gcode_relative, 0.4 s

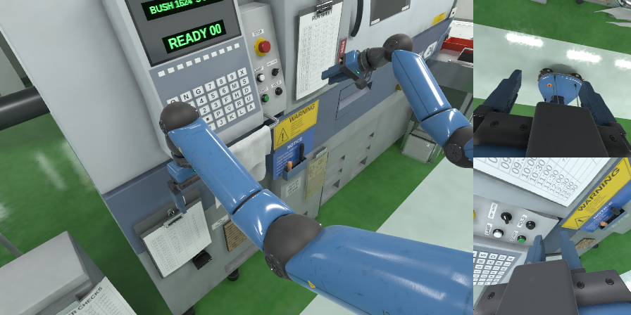R 746 -381 1236, 81 15 -56, -31 -70 -64, 28. L 683 215 1152, 0 0 -100, 0 -100 0, 94. Camera 235 408 1662, 62 -45 -64, -64 -76 -9

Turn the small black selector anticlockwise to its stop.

T1 G91 G1 X57.3 Y67.3 Z24.2 A7.6 B-11.3 C-9.9 S27.7
T2 G91 G1 X0.0 Y0.1 Z0.0
